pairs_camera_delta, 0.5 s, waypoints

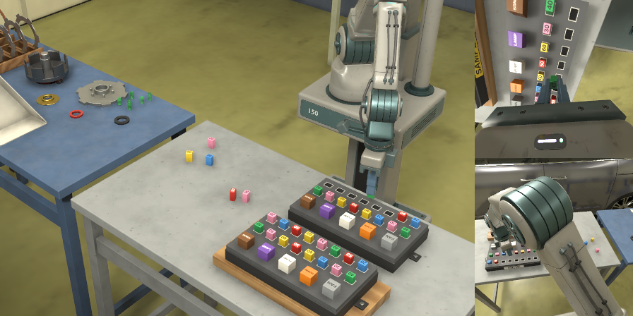R 321 70 1668, 0 83 56, 42 -51 75, 12. Camera 1107, 0 -82 -57

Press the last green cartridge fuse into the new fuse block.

position x=+44 y=+32 z=-1 rotation rx=-0.1 ry=+13.4 rz=+8.9 grip=-12
